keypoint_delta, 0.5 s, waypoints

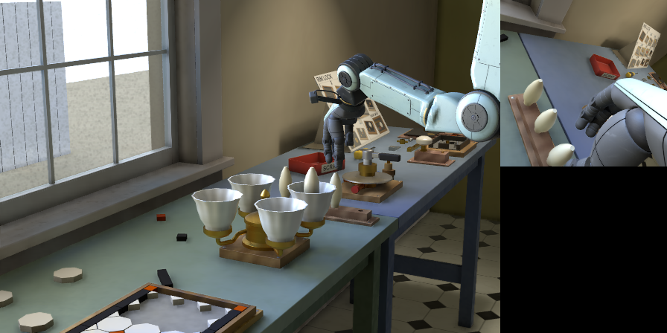R 213 422 1841, 0 100 -1, -9 1 100, 44, tips 19 25 149, 30 87 150, 8 88 150, -13 48 80. Base. Camera 1377, 0 23 97, 100 0 0

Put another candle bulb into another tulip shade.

R502513502499501502498499502t500500500i500500500m500500500r500500500 B500500500
